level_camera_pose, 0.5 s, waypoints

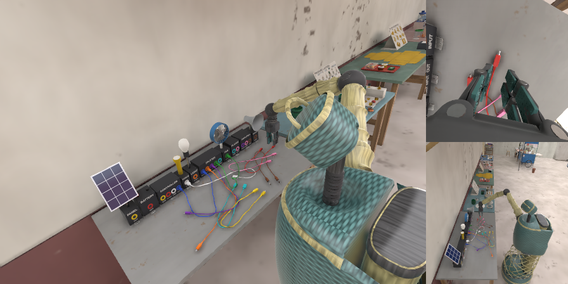R 276 909 1391, 1 100 0, 73 -1 -68, 30. Base. Camera 976, -7 52 85, 99 14 0
R569727598501600500573499432030 B500500500

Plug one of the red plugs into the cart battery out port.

R568739600500600500574500433030
